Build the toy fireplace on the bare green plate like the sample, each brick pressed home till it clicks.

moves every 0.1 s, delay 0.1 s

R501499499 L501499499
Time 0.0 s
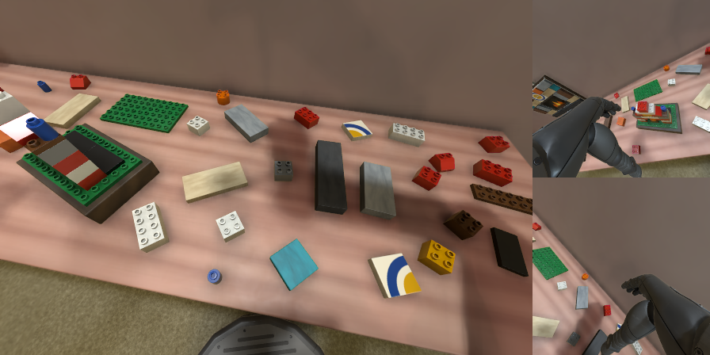C556 R507501311500600500490500600096t515488623i521606624m504606625r487607622l472604602e576492269 L415505271500600500510500400096t515512623i521394624m504394625r487393622l472396602e372514219 E494532

hold
R501500499
Re501498501 Le499499498
L501499500
R502499499e503495499 Le498496495
Re504495500 L501501499e497496494
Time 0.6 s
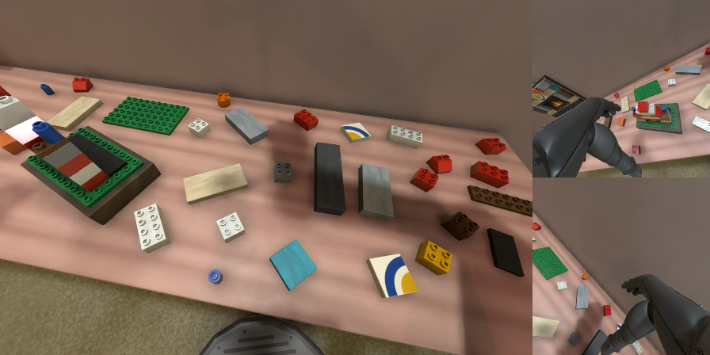C556 R507502312500600500490500600096t515488623i521606624m504606625r487607622l472604602e576493270 L415506272500600500509500400096t515512623i521394624m504394625r487393622l472396602e372515219 E494532

R501499500e504492499 Le497494493
Re504493499 Le496494493
Re504492499 L501500500e497493492
Re505491498 Le497492491
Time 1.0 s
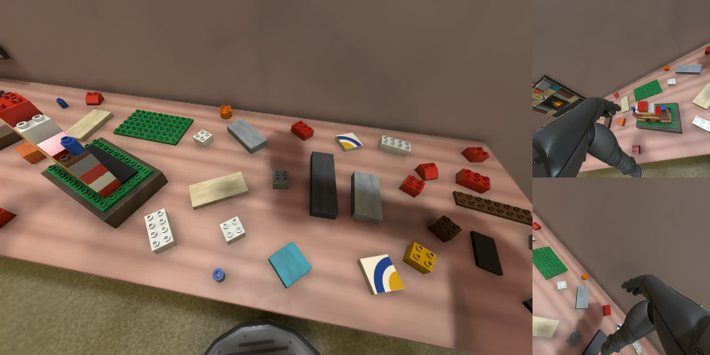C554 R506509317500600500490500600096t515488623i521606624m504606625r487607622l472604602e577496273 L414513276500600500510500400096t515512623i521394624m504394625r487393622l472396602e370519220 E494532

Re505490498 Le497491490
R501500499e505489498 Le496490489
Re505488497 Le496489488
Re505487497 Le497488487
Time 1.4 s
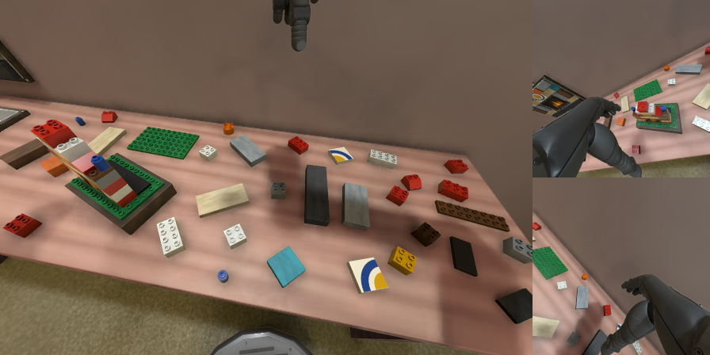C551 R506519323500600500490500600096t515488623i521606624m504606625r487607622l472604602e579501278 L414523282500600500510500400096t515512623i521394624m504394625r487393622l472396602e368525222 E494532

Re505487497 Le497488487
R501500500e504485496 Le497487487
Re504485496 Le497486487
Re504484496 Le498485486
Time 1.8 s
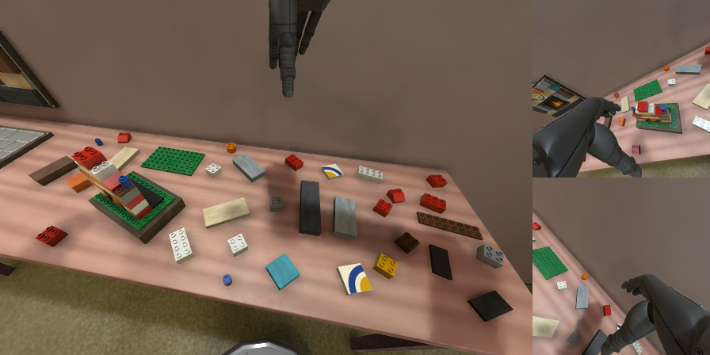C548 R505531330500600500490500600096t515488623i521606624m504606625r487607622l472604602e580507284 L413535290500600500510500400096t515512623i521394624m504394625r487393622l472396602e366532224 E494532

Re504485496 Le498485487
Re503485496 Le498485488
Re503485497 Le498485488
R501499499e502485497 Le499484488
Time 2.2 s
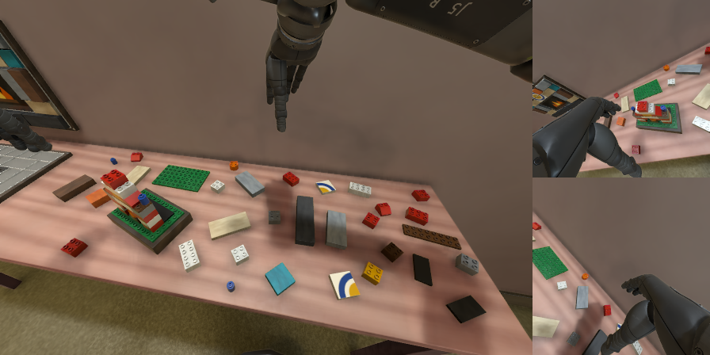C544 R504543338500600500490500599096t515488623i521606624m504606625r487607622l472604602e581513290 L412548298500600500510500400096t515512623i521394624m504394625r487393622l472396602e365538226 E494532

Re502485497 Le499484489
Re502485497 Le499484489
Re502485497 Le499483490
Re501485497 Le499483490
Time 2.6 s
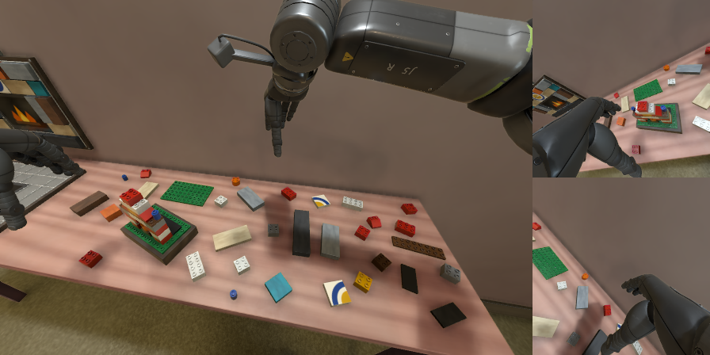C541 R503555345500600500490500599096t515488623i521606624m504606625r487607622l472604602e581519296 L411560305500600500510500400096t515512623i521394624m504394625r487393622l472396602e364543228 E494532

Re501485497 Le499483491
Re501486498 Le499483492
Re501486498 Le500482492
Re501487498 Le500484493
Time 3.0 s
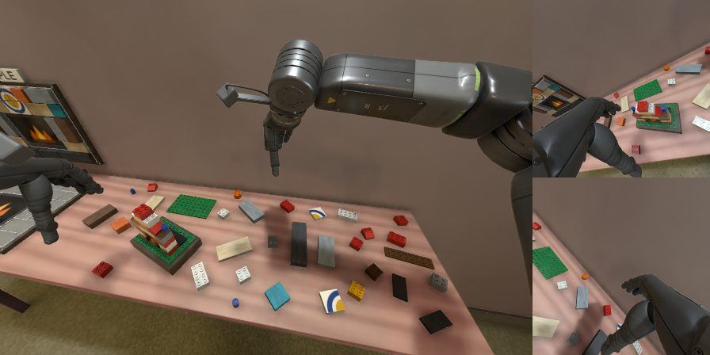C538 R503566351500600500490500599096t515488623i521606624m504606625r487607622l472604602e581523301 L411571310500600500510500400096t515512623i521394624m504394625r487393622l472396602e363547230 E494532

Re500488499 Le500486494
R501498499e500488499 Le500485494
Re500488499 Le500485495
Re500489500 Le500486496
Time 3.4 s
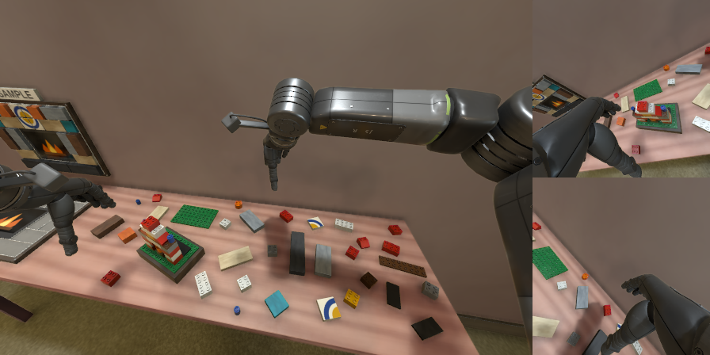C537 R502576355500600500490500599096t515488623i521606624m504606625r487607622l472604602e581527304 L410580314500600500510500400096t515512623i521394624m504394625r487393622l472396602e362549232 E494532

Re500488500 L501498499e500484496
Re500487500 Le500482495
Re500487500 Le500483496
Re499487500 Le500484497
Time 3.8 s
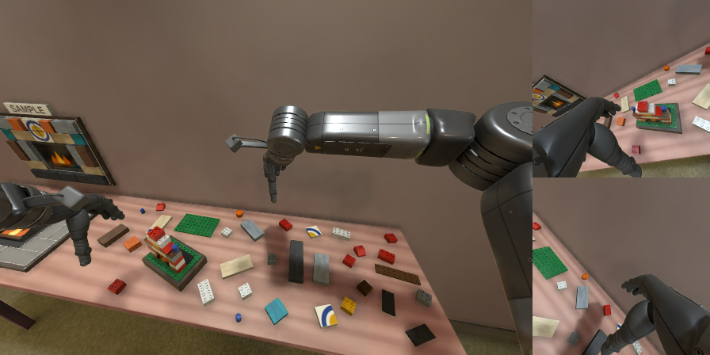C535 R502585358500600500490500599096t515488623i521606624m504606625r487607622l472604602e580531307 L410589318500600500510500401096t515512623i521394624m504394625r487393622l472396602e362551233 E494532

Re499489501 Le500485498
Re500489501 L501498499e500484498
R502498499e500489501 Le500484498
Re499491501 Le500486499
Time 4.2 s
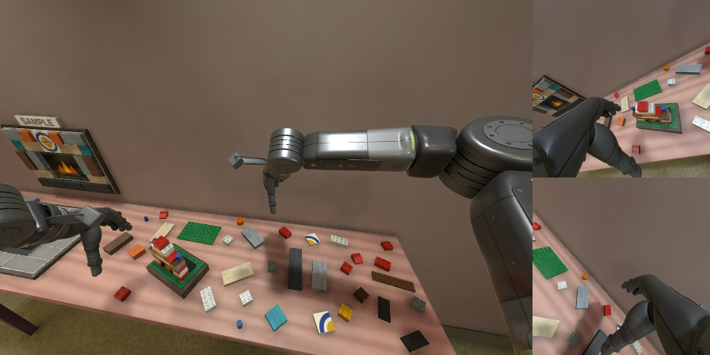C534 R502593360500600500490500599096t515488623i521606624m504606625r487607622l472604602e580535310 L410598320500600500510500400096t515512623i521394624m504394625r487393622l472396602e362553234 E494532

Re499493501 Le500489499
Re499494501 Le500491500
R501498499e499494501 Le500492500
Re499495501 Le500493500
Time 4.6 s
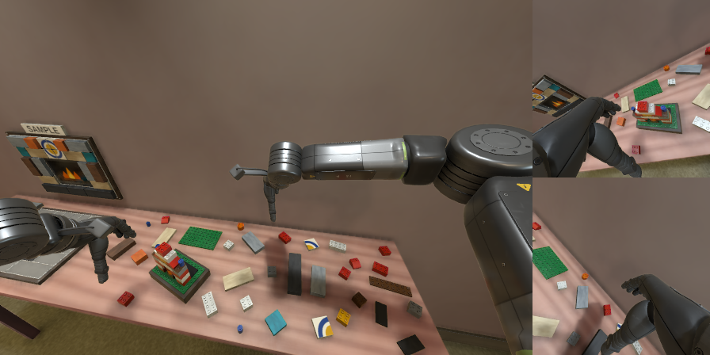C534 R502599361500600500490500600096t515488623i521606624m504606625r487607622l472604602e579538311 L410604321500600500510500400096t515512623i521394624m504394625r487393622l472396602e362554235 E494532

L502498499
Re500497501 Le500496500
hold
L501497499
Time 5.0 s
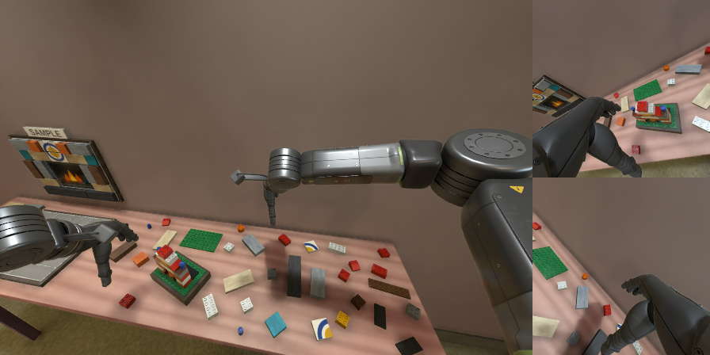C534 R502603361500600499490501599096t515488623i521606624m504606625r487607622l472604602e579540312 L410607321500600500510500400096t515512623i521394624m504394625r487393622l472396602e362555235 E494532

hold
hold
hold
R501498499
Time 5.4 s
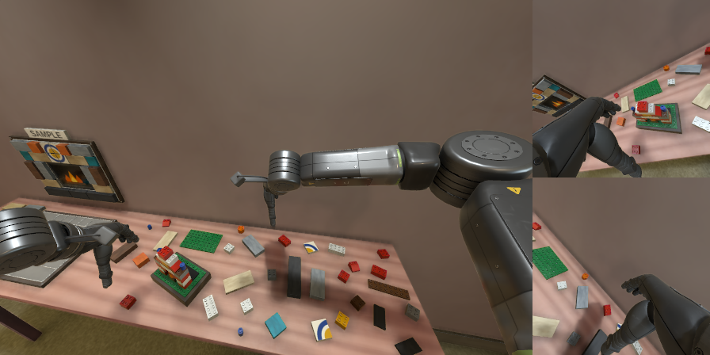C534 R502603361500600500490500599096t515488623i521606624m504606625r487607622l472604602e579540312 L410607321500600500510500400096t515512623i521394624m504394625r487393622l472396602e362555235 E494532

hold
B501502500
B506509500
B515520500
B524531500
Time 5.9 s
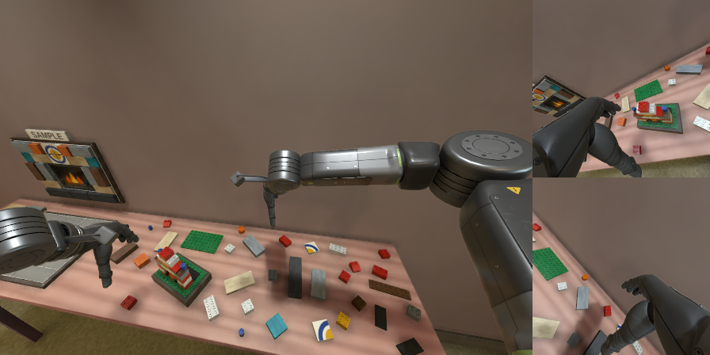C533 R501603362500600500490500599096t515488623i521606624m504606625r487607622l472604602e578540312 L409607321500600500510500400096t515512623i521394624m504394625r487393622l472396602e361555236 E494532

B531540500
B535547500
B537550499
B537550499
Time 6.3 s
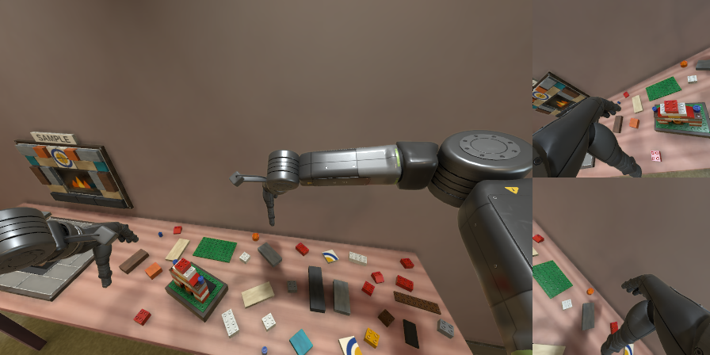C534 R501603361500600500490500599096t515488623i521606624m504606625r487607622l472604602e581540310 L410608321500600500510500401096t515512623i521394624m504394625r487393622l472396602e364555233 E494532

B534546500
B529539500
B522529500
B513518500
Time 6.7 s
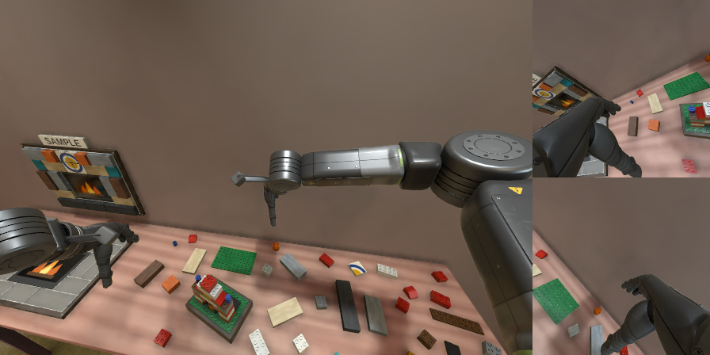C534 R503603361501600500490501599096t515488623i521606624m504606625r487607622l472604602e583540310 L411608320501600500510499401096t515512623i521394624m504394625r487393622l472396602e365555233 E494532

B505508500
L504497497
hold
hold
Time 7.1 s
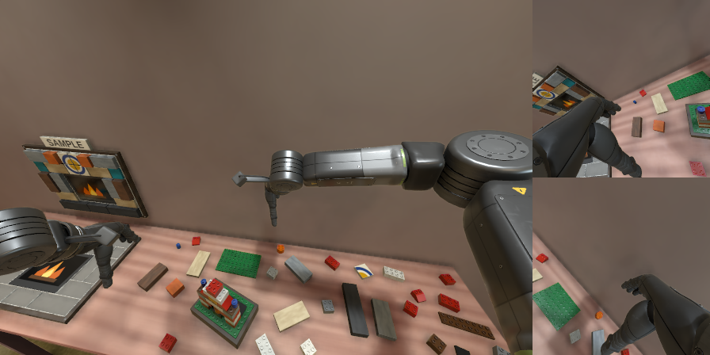C534 R503603361500600500490500600096t515488623i521606624m504606625r487607622l472604602e581540311 L411607320500600500510500400096t515512623i521394624m504394625r487393622l472396602e362555236 E494532

hold
hold
hold
hold
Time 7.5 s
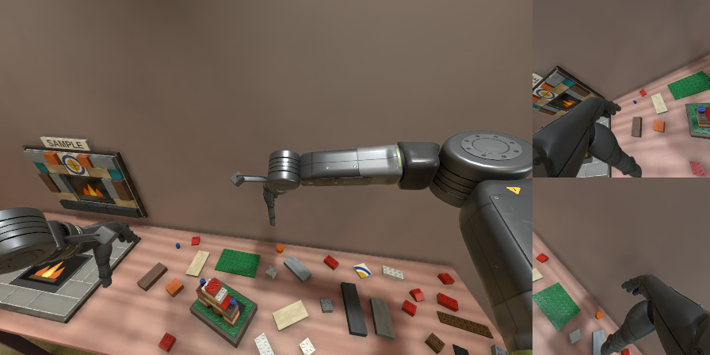C534 R502603361500600500490500599096t515488623i521606624m504606625r487607622l472604602e579540312 L410608321500600500510500400096t515512623i521394624m504394625r487393622l472396602e362555235 E494532

hold
hold
hold
E493510
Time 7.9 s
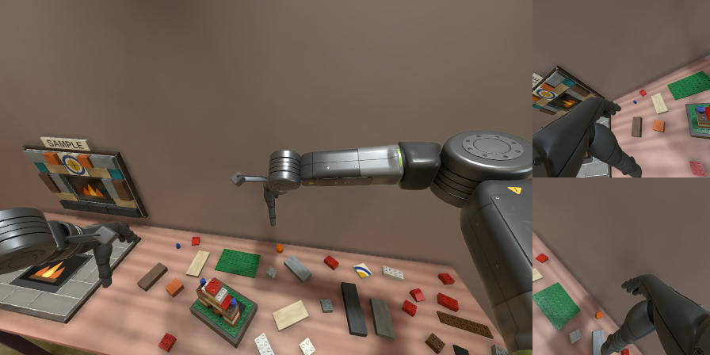C534 R502603361500600500490500599096t515488623i521606624m504606625r487607622l472604602e579540312 L410607321500600500510500400096t515512623i521394624m504394625r487393622l472396602e361555236 E494532

E477534
E459563
E447581
E451575
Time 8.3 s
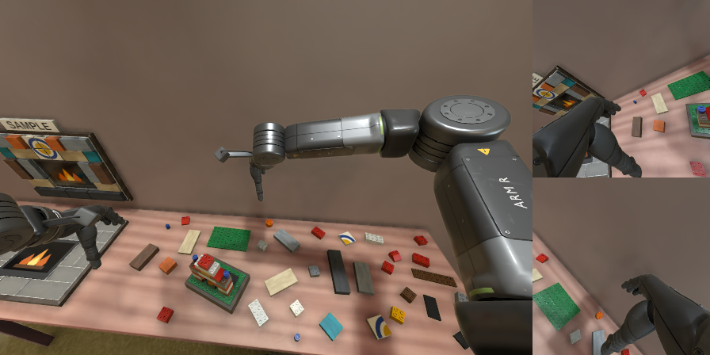C543 R488600362500600500480500598096t515488623i521606624m504606625r487607622l472604602e570536321 L401604312500600500520500402096t515512623i521394624m504394625r487393622l472396602e362552222 E488541

E467550
hold
hold
hold
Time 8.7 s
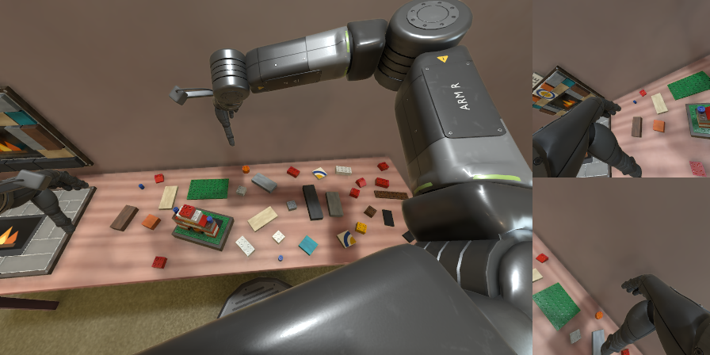C555 R469595361500600500466500594096t515488623i521606624m504606625r487607622l472604602e556532332 L389599299500600500534500406096t515512623i521394624m504394625r487393622l472396602e364547205 E480554

hold
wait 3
Ri499500500m500491500r500498500
Ri497500500m500470494r500475500l501490505
Ri495500500m501448474r501445484l504460505
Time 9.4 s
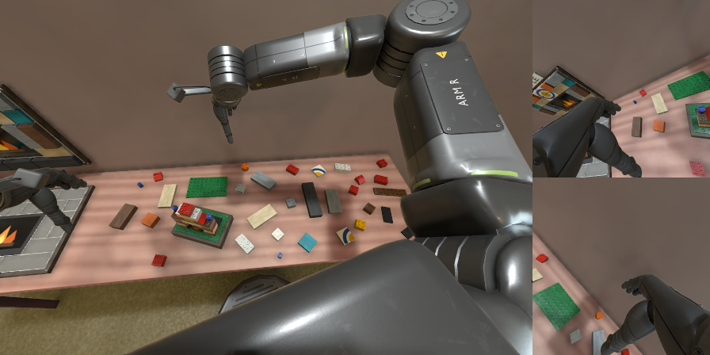C555 R468595361500600500465500594096t515488623i520606624m504600625r487604622l472604602e555532332 L389599299500600500534500406096t515512623i521394624m504394625r487393622l472396602e364547204 E480554

Ri495500500m502451454r502442458l507438483
Rm502473459r502465448l506450456
Rm501492477r501489468l503479457
Rl500499478
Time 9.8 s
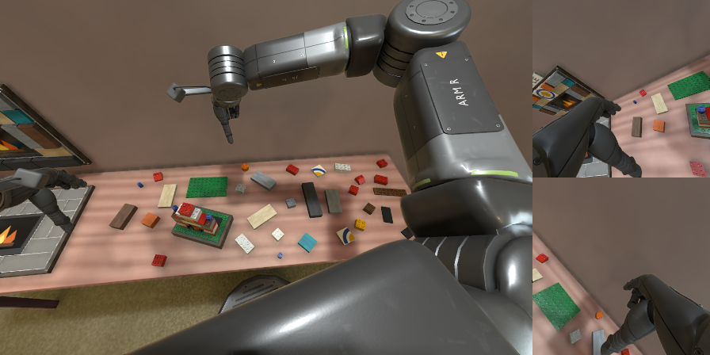C555 R468595361500600500466500594072t515488623i515605624m506544578r489540574l479537575e555532332 L389599299500600500534500406096t515512623i521394624m504394625r487393622l472396602e364547204 E480554

Rr501500498l500501494
Rr501500498
Rr500500498l501500498
Rr500500497l500501497
Rl500500498 Li501500500r500513502l500503502
Rl500500499 Li502500500m501500500r501546492l502524507
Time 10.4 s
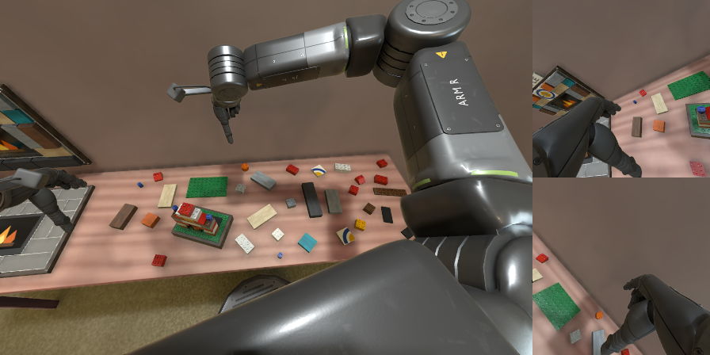C555 R468595361500600500466500594072t515488623i515605624m506544575r490540567l479539560e555532332 L389599299500600500534500406096t515512623i521394624m504394625r487394622l472396602e364547204 E480554

Li502500500m502500500r502560468l506556494
Lr502547450l507559464
Lr502518457l504535454
Lr501503478l501507469
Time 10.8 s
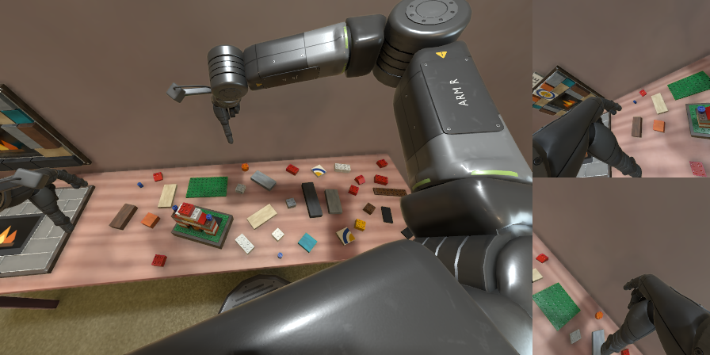C555 R468595361500600500465500594072t515488623i515605624m506544575r490540567l479539560e555532332 L389599299500600500534500406096t515512623i523394624m506394625r490460581l479461582e364547204 E480554

Ll500499487
Lr500500498l500499496
Lr500500498l501500498
Ll501500499
hold
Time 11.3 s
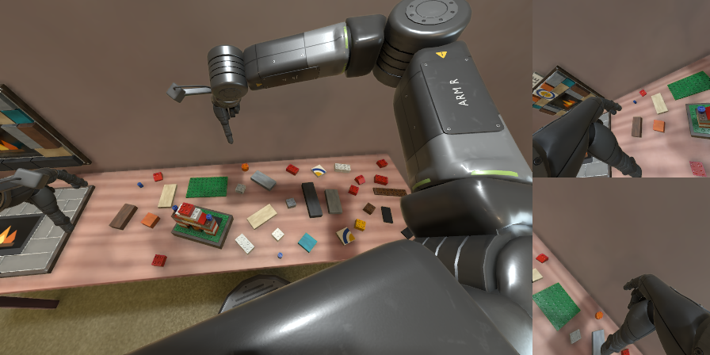C555 R468595361500600500465500594072t515488623i515605624m506544575r490540567l479539560e555532332 L389599299500600500534500406096t515512623i523394624m506394625r490460566l479461560e364547204 E480554

R502500499t500504501i500490502 L502502499t500496501i500507501m500504500l500500499
R505504499500501500500t500510501i500484501 L502510499t500490501i500513501m500510500
R511507499500504500500t500512501i500485496 L504518497500502500500t500489501i500514500m500512500
R522510499500508500500t500511500i500488490 L507525495500504500500t500487500i501511500m500512500
R533512498500513500500t500510494i501489483 L512530492500506500500t500488500i501512500m500512500
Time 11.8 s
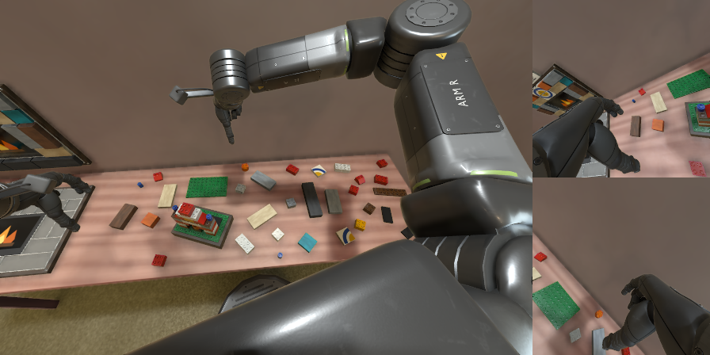C555 R470596361500600500468500595054t515497624i515589624m506544575r490540567l479539560e556532332 L390603299500600500533500406083t515503624i523408625m506403625r490460566l479461560e364548204 E480554

R544515497500517500500t500512487i501491487 L517535488500508500500t500488500i500513500m500512500
R548516496500518500500t500511484i500497494 L520537486501510500500t500487500i500506500m500512500
R551518495500519500500t500507491i500501500 L523540484501512500500i500505500m500505500
R550518495500520500500t500503499i501496499m500500499r500501499l500500499 L524541483500513500500t500497500m500505500
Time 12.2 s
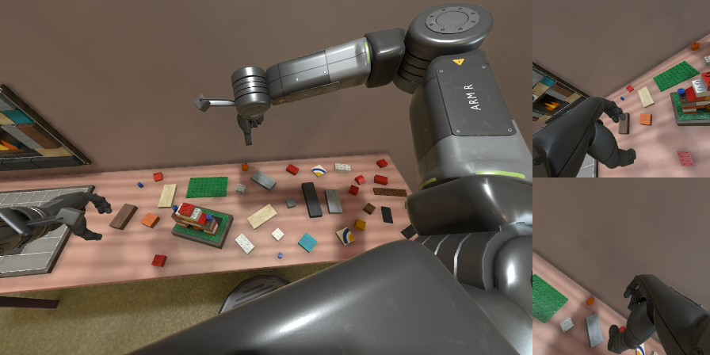C555 R486603360500600500489500599032t516513612i516577608m506544575r490540567l479539560e566535331 L395618294500600500523500403053t515488624i524422625m506419625r490460566l479461560e364551203 E480554

R549519494500520500500t499498501i500500499 L524541483500513500500t500502500i500501500m500501500
R549520493500520499500t500499499i500500499 L524541484500513500500t500495499i500503499m500505499r500500499l500500499
R548521492500519499500t500505497i500497499m500500499r500500499l500500499e525507492 L522540485500512500500t499500500i500501500m501500500r499500500l500499500
R548521492500519500500t501502496i500499500m500500501r500500501l500500501 L519537487500510500500t500494500i500503500m500503500r500500499l500500499
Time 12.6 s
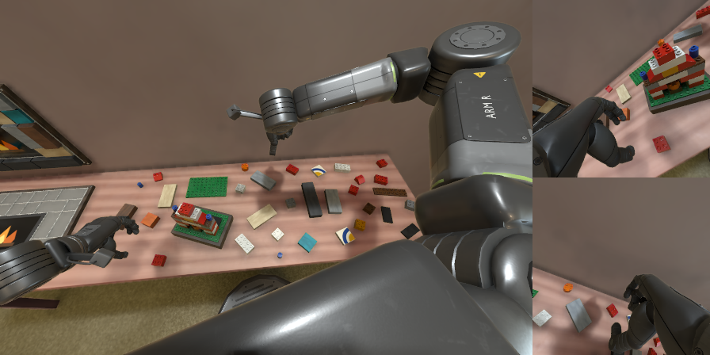C555 R507611358500600500519500598031t515514610i516577607m506544574r490540566l479539559e578539329 L405636288500600500504500400045t515484624i524424625m506423625r490460566l479461559e363555205 E480554

R548521491499520500500t500501500i500498500m501500500r499500500l500500501 L515535489500508500500t500501500i500499500m500500501r500500501l500500501
R548521489499520499500t500498499i500502501m500500501r500500501 L511530492501505500500i500499500
R548521489500520499500t500501499 L506524496501503500500t500502500m500499500
R548522488500520500500 L503518498
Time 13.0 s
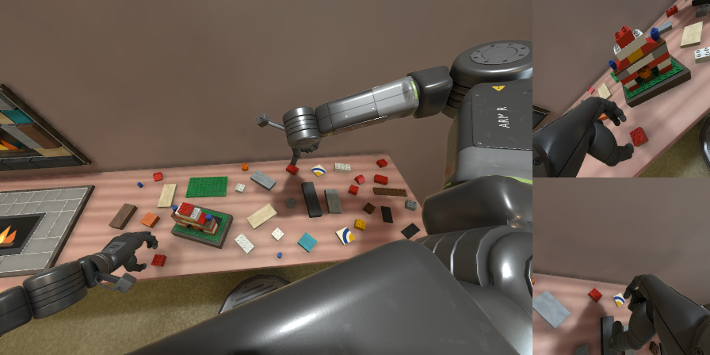C555 R527620354500600500546501589027t516517608i516575607m506544574r490540566l478539560e589544325 L411651283500600500492500400042t515482624i524425625m506424626r490460566l478461560e363560210 E480554

R546521487500519500500
R546521486500519499500 L500501500
R547522485500520499500
R546522485500520500500
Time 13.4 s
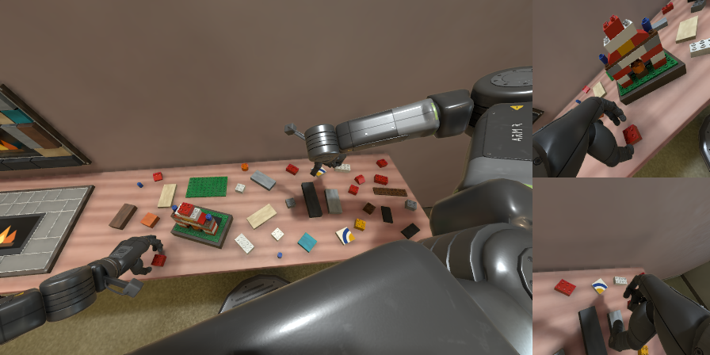C555 R547629349500600500569500572027t516518606i516576608m506544575r490540566l478539560e600550318 L412656283500600501490501400043t515482624i524425625m506424625r490460566l478461560e363563212 E480554

R545521484500519500500
R544521483500519500500
R545521482500520500500
R544520482500520500500
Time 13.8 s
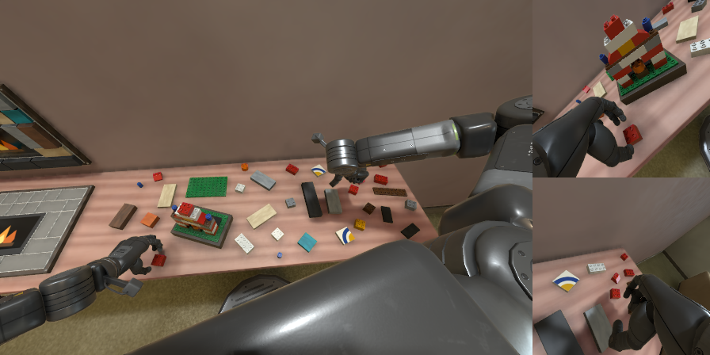C555 R566639342500600500587500549027t516518606i516576608m506544575r490540566l478539560e610554308 L412655283500600500491501400043t515482624i524425625m506424625r490460566l478461560e363563212 E480554

R544520481500519499500 L500500500
R544520479500520499500
R543519479500519500500
R543518478500520500500
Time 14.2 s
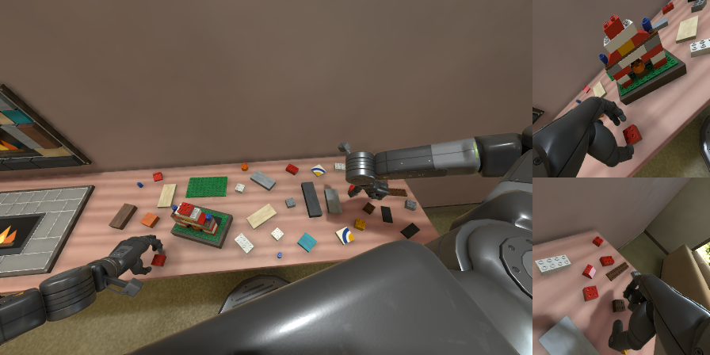C555 R585648334500600500597500522027t516518606i516576608m506544575r490540566l478539560e617557299 L412656283500600501491501400043t515482624i524425625m506424625r490460566l478461560e363563212 E480554

R543517477500520500500
R541516478500519500500
R535514480499516500500
R526512485499512500500
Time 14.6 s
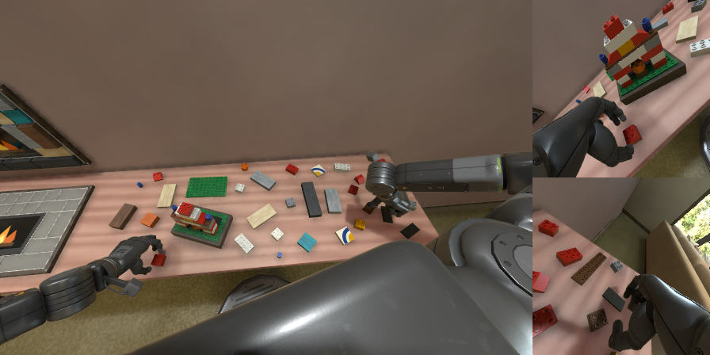C555 R603655325500600501600500494027t516518606i516576608m506544575r490540566l478539560e623557289 L412656283500600501491501400043t515482624i524425625m506424625r490460566l478461560e363563213 E480554

R515509492500507499500
R506506496500503499500
R501503499
hold
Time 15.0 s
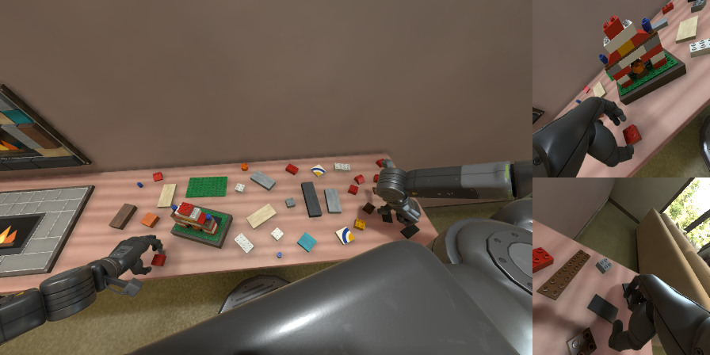C555 R611660320500600500598500482027t516518606i516576608m506544575r490540566l478539560e624557286 L412656283500600501491501400043t515482624i524425625m506424625r490460566l478461560e363563213 E480554

R500500500500500500500
hold
hold
R499499501
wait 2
R498498501
L498499501
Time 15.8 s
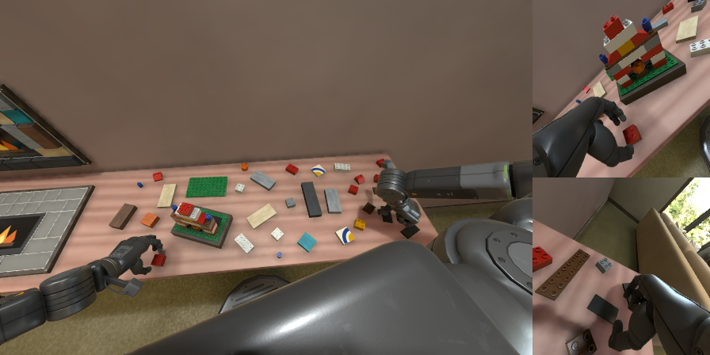C555 R611660320500600500598500482027t516518606i516576608m506544575r490540566l478539560e624557286 L412656283500600501491501400043t515482624i524425625m506424625r490460566l478461560e363563213 E480554

hold
R499499501
hold
L500500500
R500502501 L500502501
R500507501500501500500 L500505502499500500500
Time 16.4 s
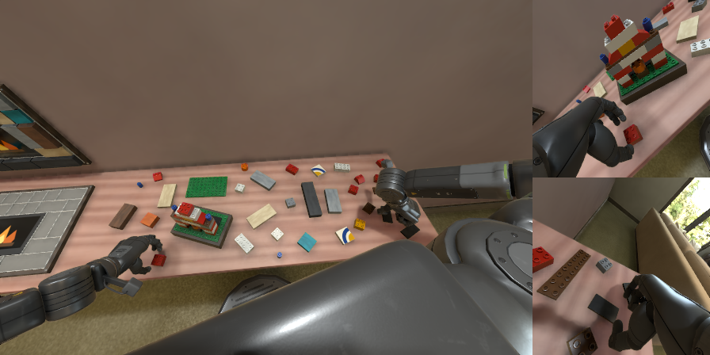C555 R610660320500600500598500482027t516518606i516576608m506544575r490540566l478539560e624557287 L412655283500600501491501400043t515482624i524425625m506424625r490460566l478461560e363563212 E480554

R499512501 L499509502
R499514501 L499512502t500498500i500501500m500502500
R499514501 L500511501t500495500i500504500m500505500
R499512500e496506505 L499509501i500504500m500505500
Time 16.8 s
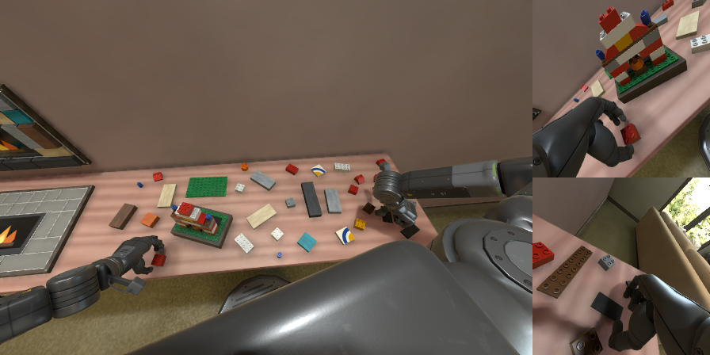C555 R610665320500600500598500481027t516518606i516576608m506544575r490540566l478539560e622558290 L412659283500600500491500400043t515482624i524425625m506424625r490460566l478461560e363565215 E480554

R499509500e498507502 L499506500t500496500i500504500m500505500
R500507499 L499504500t500496500i500504500m500505500
R500505501 Li500504500m500505500
R499504500 Lt500496500i500504500m500505500
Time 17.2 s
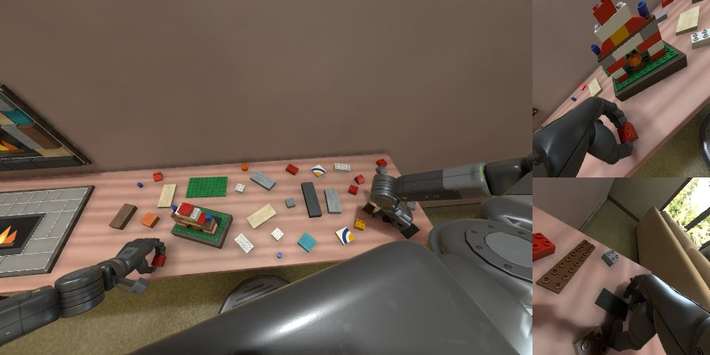C555 R610670320500600500598500481027t516518606i516576608m506544575r490540566l478539560e621561293 L411662284500600500491500400031t515477624i524430625m506431625r490460566l478461560e363566216 E480554

Lt500501500i500504500m500500499
Lt500494499i499502500m500503499r500500499l501500499
Lt501485496i499505498m500507497r500500497l501500497
Rt500499500 Lt502477493i499508497m500510496
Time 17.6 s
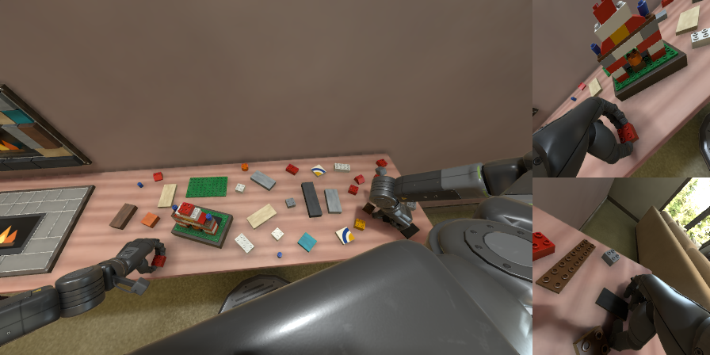C555 R611670321500600500598500481026t516519606i516576607m506544575r490540566l478539560e621561293 L412662284500600500491500400029t515477624i524433626m506433625r490460566l479461560e364566216 E480554

Lt502479494i499509497r500500497l501500497
Rt500499501i499499502 Lt502479494m499511496r500500497l501500497
L501499501i499510498r500500497
Rt501498501 Lr500500497l500500498
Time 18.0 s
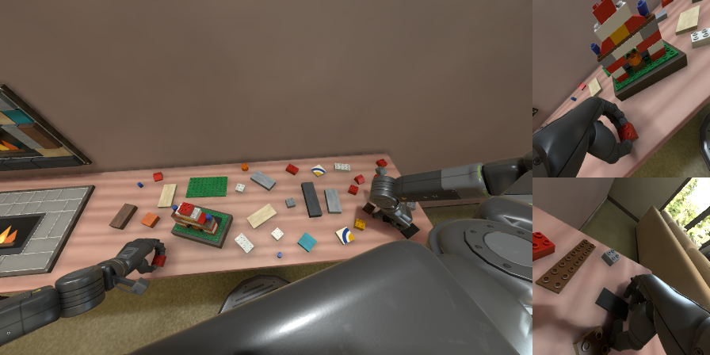C555 R611670321500600500598500481026t516518606i516576607m506544575r490540566l478539560e621561293 L412662284500600500491500400026t515474624i524433625m506433625r490460562l479461556e363566216 E480554

hold
Lr500499497l500500498
hold
Ri499501501
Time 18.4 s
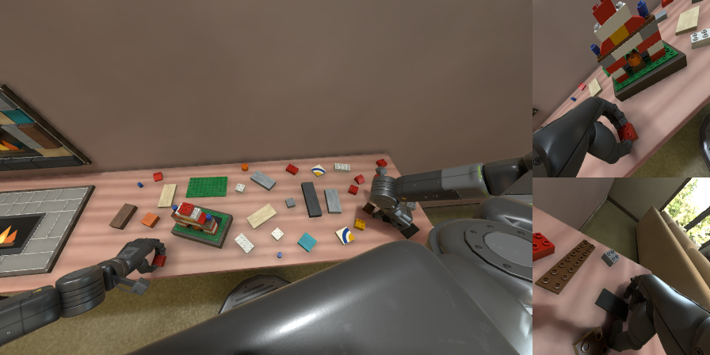C555 R611670321501600500598500481027t516518607i516575607m506544575r490540566l478539560e621561293 L412662284500600500491500400026t515475624i524433625m506434625r490460559l479461554e363566217 E480554

R499503500t501504500i500496501 Lm500510497r500499498l500499499
R499499500t501510500i501490501
R499497500t500505499i500497499m500500499r500500499
Rt500507498i501494497m500500497r500500497l501500498 Lt501479494r499498499l500499499
